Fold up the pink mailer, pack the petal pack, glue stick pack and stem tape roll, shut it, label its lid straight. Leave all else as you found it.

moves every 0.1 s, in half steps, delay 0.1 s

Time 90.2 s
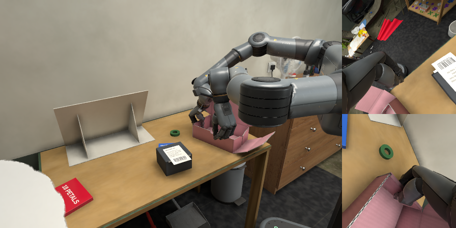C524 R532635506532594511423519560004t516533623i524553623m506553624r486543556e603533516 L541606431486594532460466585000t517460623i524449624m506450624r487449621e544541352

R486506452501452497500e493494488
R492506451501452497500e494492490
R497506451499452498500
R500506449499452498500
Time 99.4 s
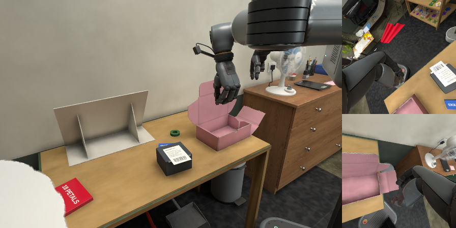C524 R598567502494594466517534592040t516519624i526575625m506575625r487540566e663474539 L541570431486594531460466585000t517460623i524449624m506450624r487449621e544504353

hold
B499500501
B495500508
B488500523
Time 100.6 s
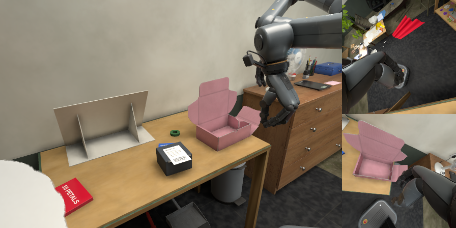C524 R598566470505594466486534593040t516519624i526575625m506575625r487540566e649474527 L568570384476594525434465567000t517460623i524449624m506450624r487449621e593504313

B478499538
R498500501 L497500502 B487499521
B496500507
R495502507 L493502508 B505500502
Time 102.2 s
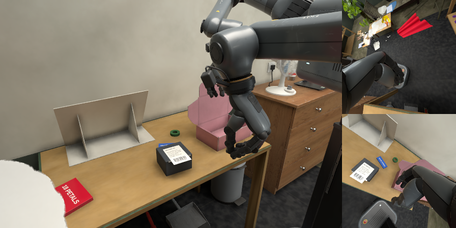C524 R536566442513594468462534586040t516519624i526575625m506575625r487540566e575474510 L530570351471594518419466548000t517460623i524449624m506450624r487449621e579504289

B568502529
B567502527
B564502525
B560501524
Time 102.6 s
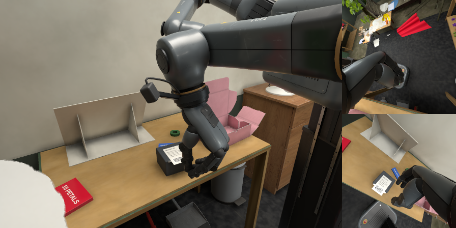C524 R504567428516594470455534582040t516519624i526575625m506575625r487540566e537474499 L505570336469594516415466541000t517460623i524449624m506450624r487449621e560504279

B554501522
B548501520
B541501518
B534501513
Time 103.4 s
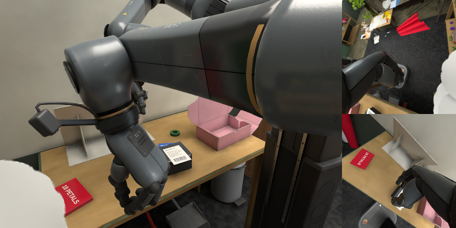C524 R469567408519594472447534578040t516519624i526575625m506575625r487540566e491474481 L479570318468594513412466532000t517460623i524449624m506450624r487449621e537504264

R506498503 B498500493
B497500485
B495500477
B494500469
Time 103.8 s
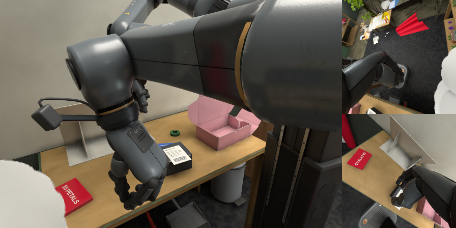C524 R472566412518594471450534580040t516519624i526575625m506575625r487540566e494474482 L479570321468594514413465535000t517460623i524449624m506450624r487449621e536504265

R499500503 B493501463
L500498504 B492501456
R502500503 B490501450
B489501445
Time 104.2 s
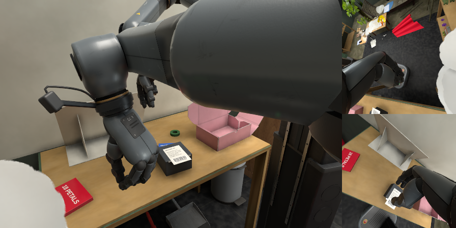C524 R478566425515594469460534585040t516519624i526575625m506575625r487540566e507475491 L474570334470594517418466545000t517460623i524449624m506450624r487449621e525504271

B488501440
B487501435
B486501430
R503498501 B485501426
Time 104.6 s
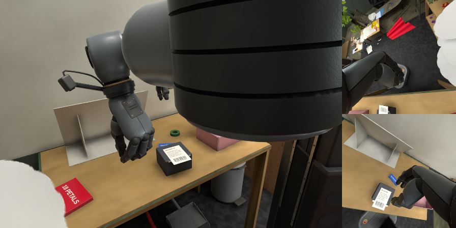C524 R494567446508594467479534592040t516519624i526575625m506575625r487540566e540475506 L471570358475594523429466561000t517460623i524449624m506450624r487449621e506504287

B485501423
B484502420
L500500500 B484502418
B483502417
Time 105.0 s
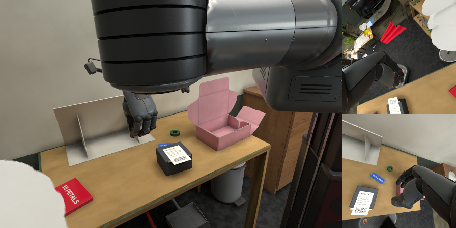C524 R518566465499594466502534594040t516519624i526575625m506575625r487540566e576475512 L474570385481594529446466577000t517460623i524449624m506450624r487449621e491504308

B483502417
B483502416
R502500499 B484502417
B484502419
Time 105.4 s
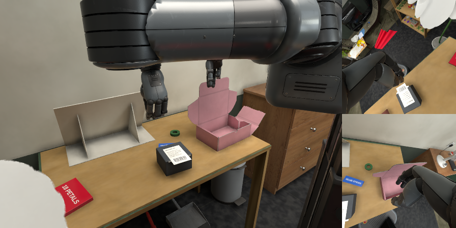C524 R543566477492594467522534591040t516519624i526575625m506575625r487540566e606475511 L482570409488594532464466587000t517460623i524449624m506450624r487449621e483504327

B484502420
B485502423
B486502426
B486502429
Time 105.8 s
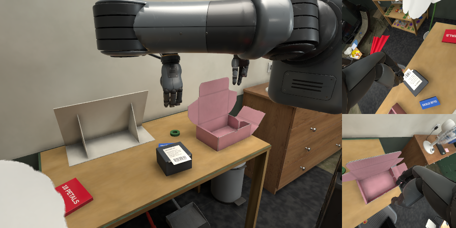C524 R572567484484594469543534583040t516519624i526575625m506575625r487540566e641475501 L497570432496594534486466593000t517460623i524449624m506450624r487449621e477504352

B487502433
B488502439
B489501444
L499500498 B490501450
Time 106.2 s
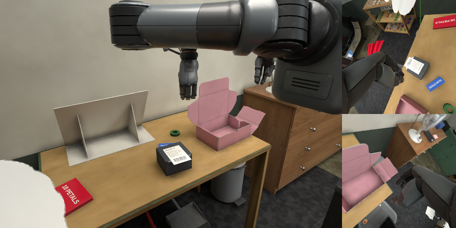C524 R597567484478594473559534573040t516519624i526575625m506575625r487540566e669475486 L513570447502594534505466594000t517460623i524449624m506450624r487449621e478504374

R497500499 B491501455
B493501460
L499500498 B494501468
R498500501 B496501475
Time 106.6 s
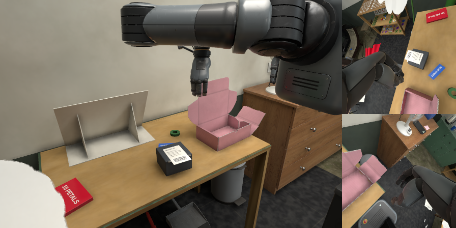C524 R614567480475594477568534564040t516519624i526575625m506575625r487540566e688475471 L525570456507594534517466592000t517460623i524449624m506450624r487449621e482504390

B497501482
R496500500 L497500499 B499501489
hold
L497500499
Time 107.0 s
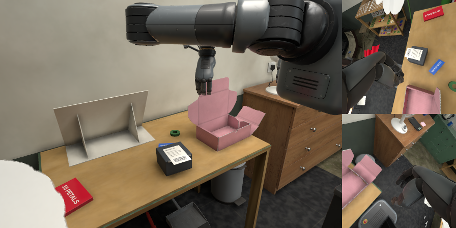C524 R617567480474594477570534562040t516519624i526575625m506575625r487540566e691475468 L528570458508594533520466592000t517460623i524449624m506450624r487449621e483504394

hold
hold
R502498499
hold
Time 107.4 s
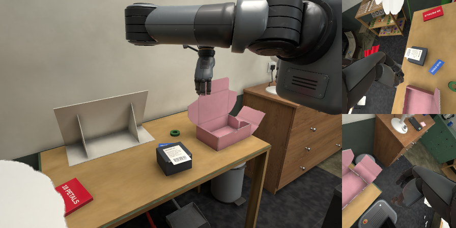C524 R617567480474594477571534562040t516519624i526575625m506575625r487540566e691475468 L528570458508594533520466592000t517460623i524449624m506450624r487449621e482504394

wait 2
Lt500498500i500501500 B500500500
Lt500507502i501489503m500494502r500502498
Lt500523504i503472504m500481505r501512487
Lt500538502i504458501m500461504r501517467
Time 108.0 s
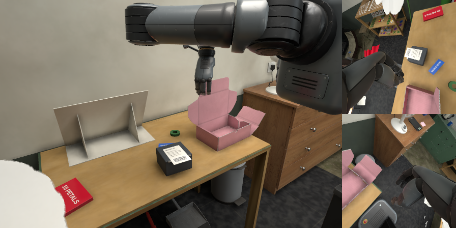C524 R617566480474594477571534562040t516519624i526575625m506575625r487540566e691475468 L528570458508594533521466592003t517464624i524442627m506446625r487450619e482504394

Lt501539498i504461496m500453499r500510458
Lt500530495i502475495m500467497r499498463
Lt500518495i501486496
Lt500509498i500496499m500492498
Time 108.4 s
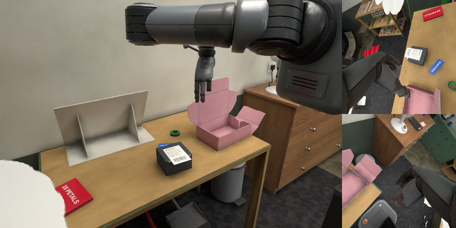C524 R617566480474594477571534562040t516519624i526575625m506575625r487540566e691475468 L528570458508594533521466592087t517504624i528400625m506401627r487463575e482504394

Lt500504499i500498500r500499498
Li500499500m500497499
R505506497 L508508490500486500500t500488502i499509501m500504500
R515518494 L530526471500458500500t500482502i499512501m500511500
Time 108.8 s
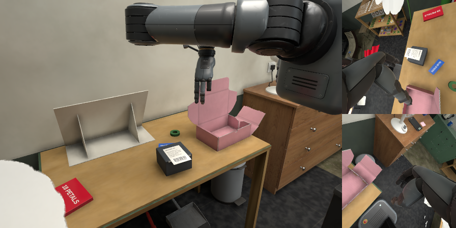C524 R617567480474594477571534562040t516519624i526575625m506575625r487540566e691475468 L528570458508594534519466592096t517513622i529395624m506393625r487460567e482504394

R522526490 L541538460498436501500t500484501i499511500m500512500
R526530489500502500500 L539534463498426501500t500489500i499510500m500511500
R527532491 L531528473501426502500t500489500i499512500m500512500
R525532492498502501500 L526524480501426502500t500486500i499512500m500512500e496506489
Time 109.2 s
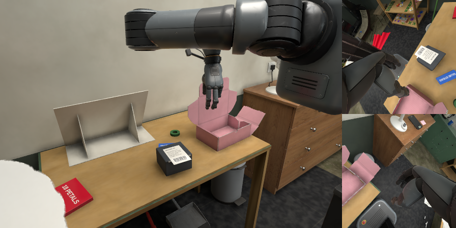C524 R621571478474594477571534562040t516519624i526575625m506575625r487540566e694477467 L535576451493594533482466592070t517494624i528409625m506406625r487460567e482508393

R525532495499504503500e522522490 L522522482500426500500t500486500i499511500m500512500
R526534497e518522492 L520518486500426500500t500490500i499512500m500512500
R523534500500502500500 L518518487499426503500t500498500i500505500m500512500
R519532505500502500500 L517518490499426503500t500498500i499505500m500506500
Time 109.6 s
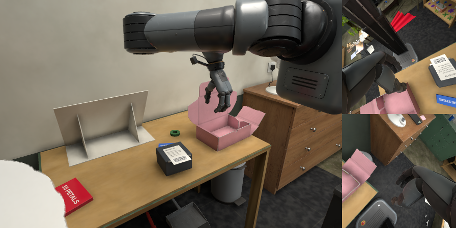C524 R627579477473594478572535560040t516519624i526575625m506575625r487540566e698481465 L539581447475594524437465569039t517479624i526424625m506421625r487460567e481509390

R518532511500504500500e507516500 L514518492501426502500t500501500i500501500m500501500
R515534514e502518503 L511520496503426501500t500496499i500504499m500501499r500500499
R513534518498502501500 L512520497503428501500t500499500i500502500m500502500r500500499
R512534521498502501500 L512518497501428502500t500497500m500502500
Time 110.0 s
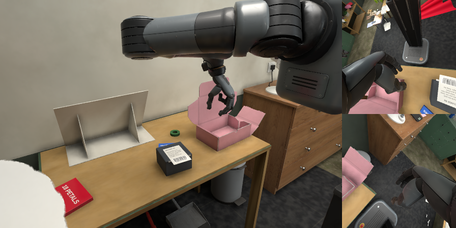C524 R630586479472593478573536558040t516519624i526575625m506575625r487540566e699484466 L542585445464593507411463526033t517478624i526429625m506427625r487460567e480512387

R511532523500504500500 L511518498502426503500t500493499i500503500m500504499r500500498
R510530524 L509520499504426502500t499500500i500499500m500501500r500500501
R508528525501502502500 L509522499504426502500t500502500i500499500r500500501
R503526526501502502500 L509520499504426502500
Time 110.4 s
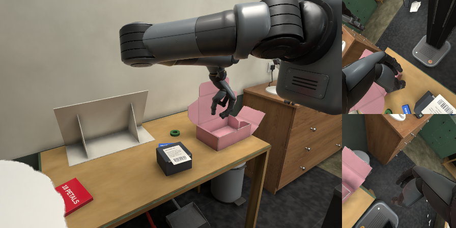C524 R633594484471593478574537557040t516519624i526575625m506575625r487540566e696486469 L544590444464592486413461469026t517474623i526431625m506431624r487460566e480517382

R501524530500502500500 L510520501502426503500t500502500e500518493
R500524535500502500500 L506520503502426503500e502520496
R498524536500502500500 L504520507504428502500e506532494
R498522536500502500500 L502520508504426502500e506534494
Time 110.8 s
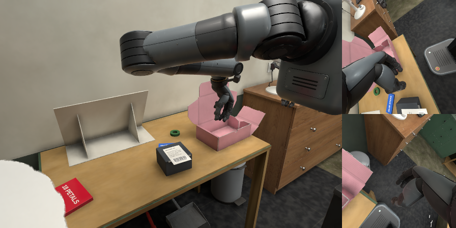C524 R633599490470593478574537556040t516519624i526575625m506575625r487540566e694487471 L546593444472591471439460432030t517476623i526430625m506430625r487460567e480520381

R495520535 L501518509505426504500
R495520535498502501500 L501518509505426504500
R497520534 L500520512505426504500
R496518537501502502500 L497520515505426504500
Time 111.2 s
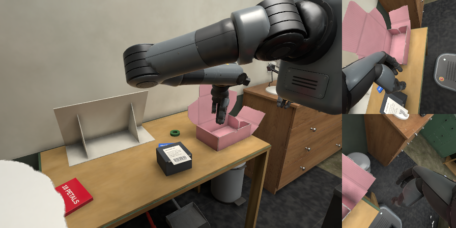C524 R632603498470593477575538554040t516519624i526575625m506575625r487540566e689489476 L547598445488592462485461409030t517477623i526430625m506430625r487460567e482528381

R496518537 L497520518506426506500
R495518535500502500500 L497520518504428507500
R493518536500502500500 L497520515505428504500e522536522
R493516536 L497520515505426504500
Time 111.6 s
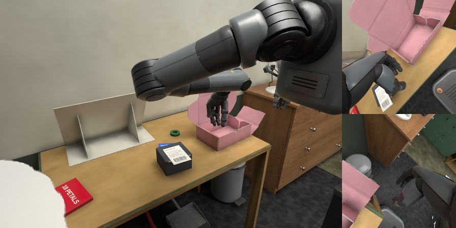C524 R631607506469592478575538553040t516519624i526575625m506575625r487540566e686492479 L547602449505593463536464414030t517477623i526430625m506430625r487460567e486538384

R493516536 L496520516506426506500
R493516536500502500500 L497518518506426506500
R493516536 L495518519506426506500
R493516536501502502500 L494516522507428508500e534538519
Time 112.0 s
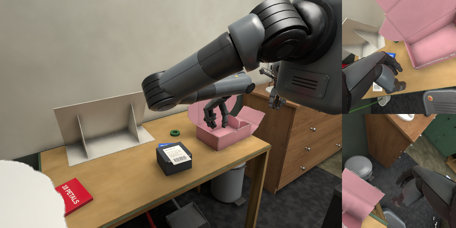C524 R630611514469592478576539553040t516519624i526575625m506575625r487540566e682495482 L547606453519595474578469445030t517477623i526430625m506430625r487460567e492547388

R492516537 L493518523507428508500e538536522
R492516537 L493520527508426507500e541538522
R493516536 L494522529506426506500e545538522
R493514536500502500500 L491524533506428506500e549536525
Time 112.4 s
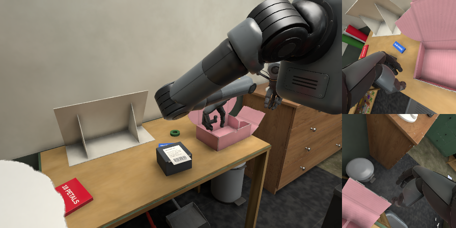C524 R628615522468592478576539552040t516519624i526575625m506575625r487540566e678499484 L545610459524597491597475493030t517477623i526430625m506430625r487460567e500555392

R492516537 L488530544507428508500e553532532
R491516536 L486538559507428508500e559524542
R492512530 L487534556506442506500
R497506515 L492518530505470504500
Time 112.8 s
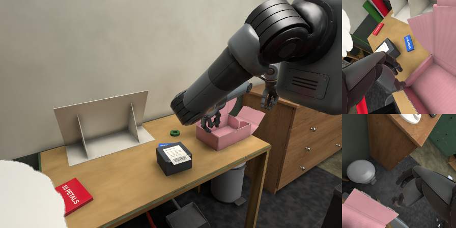C524 R626618529467592478576539551040t516519624i526575625m506575625r487540566e673504486 L543617469520598507588479543030t517477623i526430625m506430625r487460567e512562399

hold
hold
hold
hold
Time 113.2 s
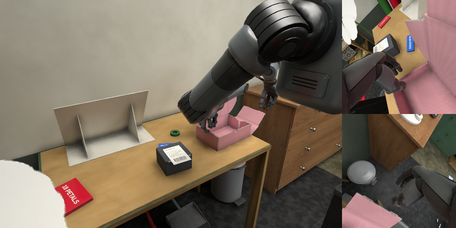C524 R626619531467592478576539551040t516519624i526575625m506575625r487540566e672505487 L542619473517598511581479554030t517477623i526430625m506430625r487460567e516562401

hold
R501502502 L499500503
R501500502
L500498500
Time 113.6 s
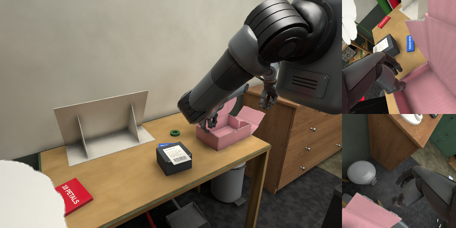C524 R626619532467592478576539551040t516519624i526575625m506575625r487540566e672505487 L542619474517598511581479554030t517477623i526430625m506430625r487460567e516562401

hold
hold
hold
Re506508499
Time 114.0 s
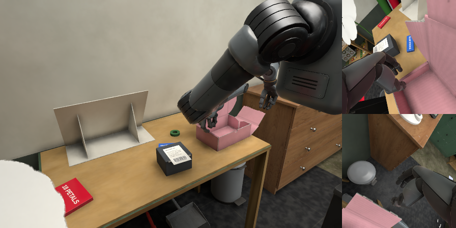C524 R626619532467592478576539551040t516519624i526575625m506575625r487540566e672505487 L542619474517598512581479554030t517477623i526430625m506430625r487460567e516562402

R499500498e519524493 Le502502499
Re526536489
Re528536488 Le500500500
R498500501e536546482
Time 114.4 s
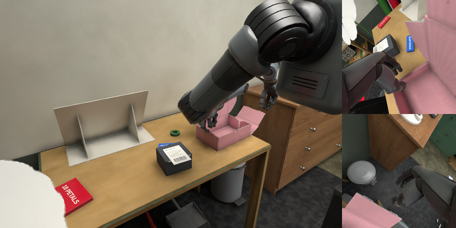C524 R626619532467592478576539551040t516519624i526575625m506575625r487540566e675508486 L542619474517598512582479554030t517477623i526430625m506430625r487460567e516563401

R502502499e529544483
Re521538485
Re520538486
Re519538484
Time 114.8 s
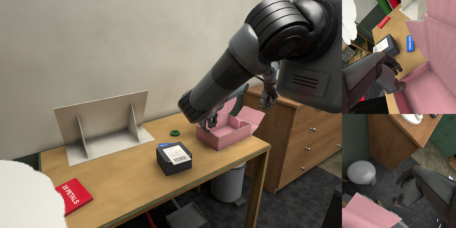C524 R626619532467592478577539551040t516519624i526575625m506575625r487540566e681517482 L542619474517598512582479554030t517477623i526430625m506430625r487460567e516562401

R497500499e516540484
R497500499500498500500e513540483
Re512542481
Re511544480
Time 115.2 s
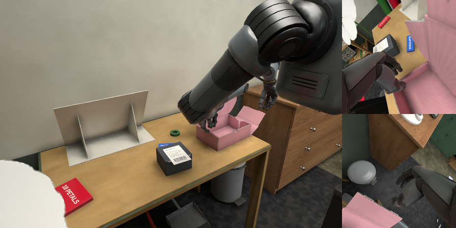C524 R626619532468592478576539551040t516519624i526575625m506575625r487540566e684525479 L542619474517598512582479554030t517477623i526430625m506430625r487460567e516562401

Re508546479
R497500499e506546478
Re502534483
R499500498
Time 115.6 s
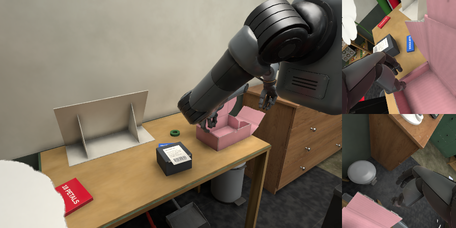C524 R626619532467592478576539551040t516519624i526575625m506575625r487540566e686535474 L542619474517598512582479554030t517477623i526430625m506430625r487460567e516563401

hold
R500500500
hold
R500502500 L500504500
R501514502 L496528505
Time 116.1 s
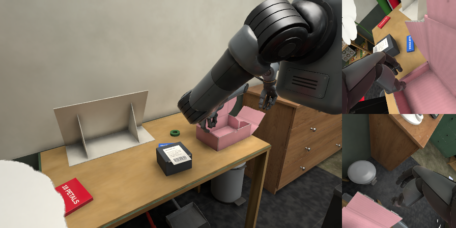C524 R626619532467592478576539551040t516519624i526575625m506575625r487540566e686537473 L542619474517598512582479554030t517477623i526430625m506430625r487460567e516562402

R501530502499502503500 L491558508
R501542502498502504500 L492562507
R504548502498500504500 L496550505
R505550501498500504500 L499536503
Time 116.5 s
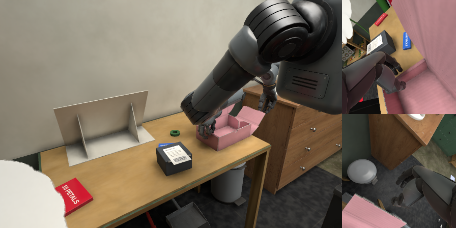C524 R626626532466591477576541550040t516519624i526575625m506575625r487540566e685539473 L541630475517598511581479554030t517477623i526430625m506430625r487460567e518563402

R504550500498500504500 L499526498e501500502
R502532499499500503500 L499514498
R500512500
Lr500500502
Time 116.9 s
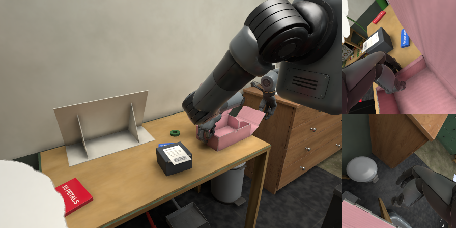C524 R627634532463590476575544550040t516519624i526575625m506575625r487540566e682543472 L540634475517598511581479554030t517477623i526430625m506430625r487460565e519564403

hold
hold
Lr500500503
R500498500
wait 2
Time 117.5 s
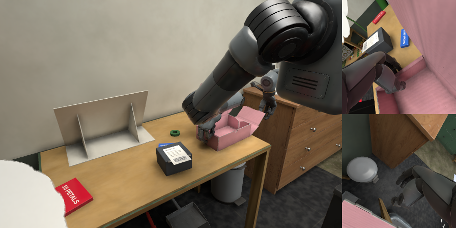C524 R627634532464590476575544550040t516519624i526575625m506575625r487540566e682543472 L540634475517598511581479554030t517476623i526430625m506430625r487460566e519564403

hold
Lt500495500i500505500m500505500r500500501
hold
Li500505500m500505500
Lt500496500i500505500m500505500
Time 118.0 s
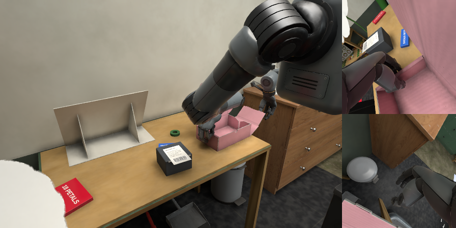C524 R627634532464590476575544550040t516519624i526575625m506575625r487540566e682543472 L540634475518598511581479554021t517472623i525435625m506435625r487460566e519564403

Li500505500m500505500
Lt500496500i499505500m500505500
Lt500496500i499505500m500505500
L500502500500500500500t500498500i499505500m500505500
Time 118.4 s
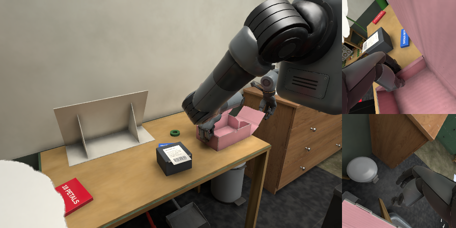C524 R627634532464590476575544550040t516519624i526575625m506575625r487540566e682543472 L540634475518598511581479554012t517469624i525440625m506440625r487460566e519564403

Lt500501500i499506500m500505500
Li499506500m500506500
Lt500494499i500502499m500502499
Lt502482495i500505497m500505496r500499498
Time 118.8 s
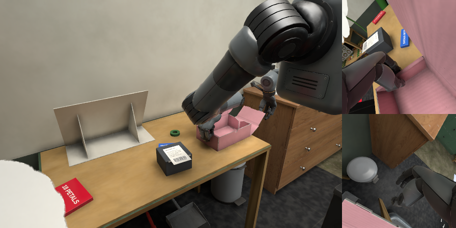C524 R627634532464590476575544550040t516519624i526575625m506575625r487540566e682543472 L540634475518598511581479554008t517470624i524446625m506446625r487460567e519564403

Lt503473490i499509495m500508494r500500497
Lt503473489i499511495m500510494r500500497
Li499512495m500511495r500500497
Lr500500497
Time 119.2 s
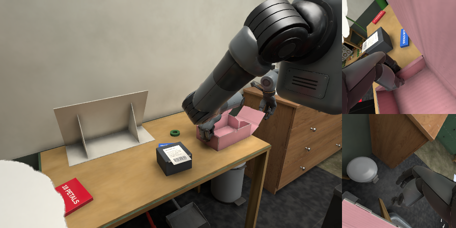C524 R627634532463590476575544550040t516519624i526575625m506575625r487540566e682543472 L541635475518598511582479554004t517466623i524445624m506445624r487459563e519564403

Lr500500497
Lm500511494r500500497
hold
Lr500499497
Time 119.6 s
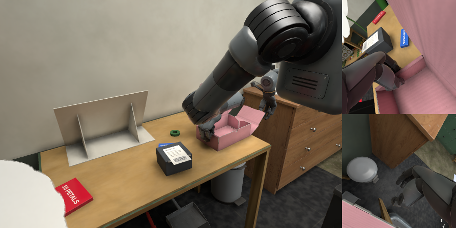C524 R627634532464590476575544550040t516519624i526575625m506575625r487540566e682543472 L540635475517598511582479554004t517466623i524445624m506445624r487459559e519564403

hold
L501500497
Lr500499499
L499502498
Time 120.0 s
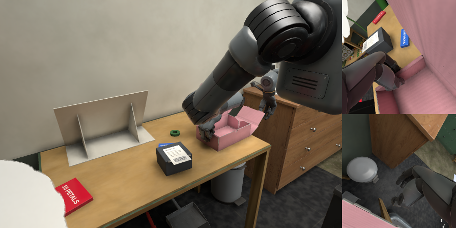C524 R627634532464590476575544550040t516519624i526575625m506575625r487540566e682543472 L541635475517598511582479554004t517466623i524445624m506445624r487458557e519564403

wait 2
R474498483498500504500
R450494466494500506500
R443484462494500506500
R448474466496500505500
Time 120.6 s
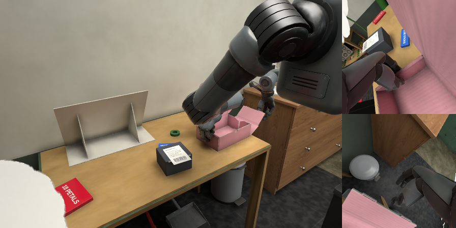C524 R621634529461589474574546549040t516519624i526575625m506575625r487540566e681544472 L541635475517598511582479554004t517466623i524445624m506445624r486458557e519564403

R451462468498500504500
R452452470498500504500
R452448470498500504500
R451450468498500504500
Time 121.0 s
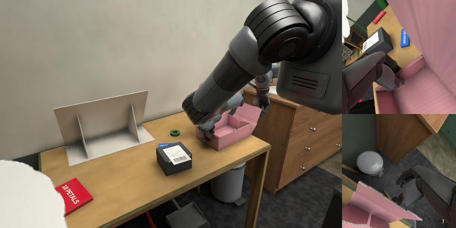C524 R611626522459587473573549548040t516519624i526575625m506575625r487540566e681543473 L540635475517598511581479554004t516466623i524445624m506445624r486458557e519564403

R448458466498500504500e490502503
R447468464496500505500
R449482465
R455492471498500504500
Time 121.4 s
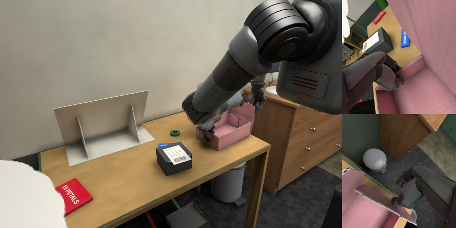C524 R599617514456585471571552547040t517519624i526575625m506575625r487540566e679543474 L540635475517598511581479554004t516466623i524445624m506445624r486458557e519564402

R460504475496500505500
R464514477t501498500
R469526479498500504500
R476534482498500504500
